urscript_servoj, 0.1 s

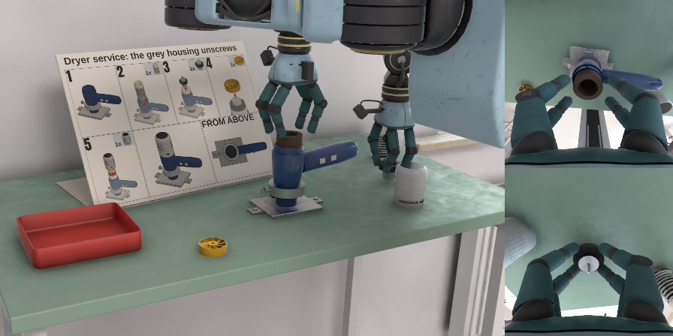R joints 87 47 -112 94 -95 66 -116, 482 -233 44, 0 0 -100, 96 -27 0, 25, tips 19 -21 130, 19 21 130, -19 21 130, -19 -22 131. L joints 89 21 -94 89 -91 86 -22, 476 37 158, -1 0 -100, 0 -100 0, 51, tips 18 34 131, 19 -34 131, -19 -34 131, -19 33 131. Torso joints 766. Base. Camera -477 777 477, 78 -54 -32, -56 -83 3
servoj([1.5106, 0.8259, -1.9498, 1.6460, -1.6507, 1.1540, -2.0258]) # right
rq_move(197) # right
set_thumb([0.019, -0.021, 0.130]) # right
set_index([0.019, 0.021, 0.130]) # right
set_middle([-0.019, 0.021, 0.130]) # right
set_ring([-0.019, -0.022, 0.131]) # right
servoj([1.5447, 0.3694, -1.6444, 1.5599, -1.5912, 1.4924, -0.3787]) # left
rq_move(138) # left
set_thumb([0.018, 0.034, 0.131]) # left
set_index([0.019, -0.034, 0.131]) # left
set_middle([-0.019, -0.034, 0.131]) # left
set_ring([-0.019, 0.033, 0.131]) # left
set_torso([0.766])
set_base([0.000, 0.000, 0.0000])

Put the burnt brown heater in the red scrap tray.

servoj([1.4949, 0.8174, -1.9623, 1.6364, -1.6663, 1.1276, -2.0154]) # right
rq_move(231) # right
set_thumb([0.018, -0.014, 0.128]) # right
set_index([0.019, 0.008, 0.126]) # right
set_middle([-0.019, 0.007, 0.126]) # right
set_ring([-0.019, -0.007, 0.126]) # right
servoj([1.5198, 0.3703, -1.6620, 1.5615, -1.6184, 1.4606, -0.3746]) # left
set_thumb([0.018, 0.033, 0.131]) # left
set_ring([-0.019, 0.034, 0.131]) # left
set_base([0.000, 0.000, -0.0001])
